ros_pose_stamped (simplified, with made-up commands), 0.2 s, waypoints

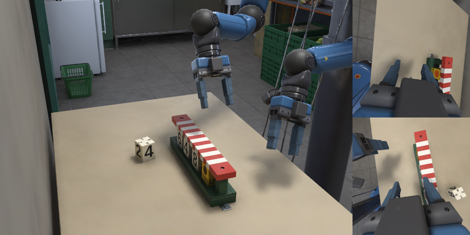R 464 190 180, 1 50 -87, 100 -1 1, 62. L 354 355 107, 39 43 -82, 92 -8 39, 58. Base. Camera 868 1059 579, -28 -86 -42, -95 32 -1
right_pose: {position: {x: 0.4638, y: 0.1900, z: 0.1803}, orientation: {x: -0.684, y: -0.682, z: -0.187, w: 0.179}}
right_gripper: {position: 0.0623}
left_pose: {position: {x: 0.3539, y: 0.3553, z: 0.1068}, orientation: {x: -0.672, y: -0.676, z: -0.301, w: 0.014}}
left_gripper: {position: 0.0576}
base: {forward: 0.0000, left: 0.0000, turn_left: 0.000}

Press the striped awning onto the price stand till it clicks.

right_pose: {position: {x: 0.4437, y: 0.1792, z: 0.1794}, orientation: {x: -0.683, y: -0.683, z: -0.185, w: 0.181}}
left_pose: {position: {x: 0.3542, y: 0.3554, z: 0.1067}, orientation: {x: -0.672, y: -0.676, z: -0.301, w: 0.014}}
base: {forward: 0.0002, left: 0.0001, turn_left: 0.000}
